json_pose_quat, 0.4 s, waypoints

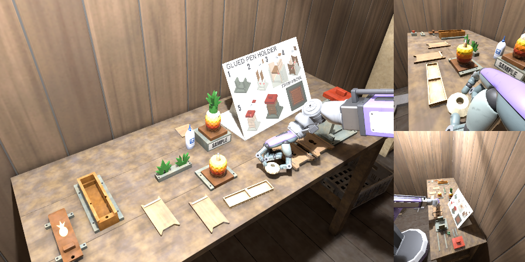R 414 371 35, -49 26 -83, 48 88 -1, 17, tips 17 21 106, 17 75 105, 7 31 74, -8 28 68, -17 30 59. Base. Camera -199 818 756, 75 -23 -62, -29 -96 -1
{"arm": {"position": [0.414, 0.371, 0.035], "rotation": [0.282, -0.235, -0.928, -0.069], "gripper": 0.017, "thumb": [0.017, 0.021, 0.106], "index": [0.017, 0.075, 0.105], "middle": [0.007, 0.031, 0.074], "ring": [-0.008, 0.028, 0.068], "little": [-0.017, 0.030, 0.059]}, "base": [0.000, 0.000, 0.000]}

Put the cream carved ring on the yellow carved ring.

{"arm": {"position": [0.446, 0.431, 0.080], "rotation": [0.272, -0.332, -0.898, -0.099], "gripper": 0.002, "thumb": [0.016, 0.029, 0.103], "index": [0.018, 0.068, 0.103], "middle": [0.007, 0.033, 0.071], "ring": [-0.008, 0.028, 0.064], "little": [-0.017, 0.031, 0.057]}}
